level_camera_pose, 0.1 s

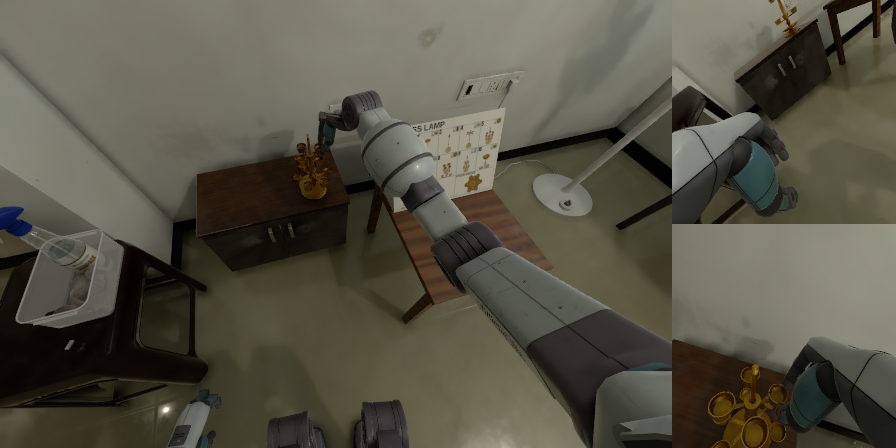R -47 608 699, -31 95 -6, -22 -1 98, 11, tips 22 37 153, 23 81 154, 9 56 78. L -340 878 -87, 0 100 -1, 12 -1 -99, 45, tips 21 -25 153, 30 -91 154, 6 -91 154. Base. Head -7 58. Camera 1214, 0 85 53, 100 0 0
R488652425469595494478499598011t500500500i500500500m500500500 L415719228500600499512499401045t500500500i500500500m500500500 B500500500 E500500

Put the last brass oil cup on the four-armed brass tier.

R488652425469595494478499598000t501505499i501495499m500500501 L415720228500600499512499401046 E501500
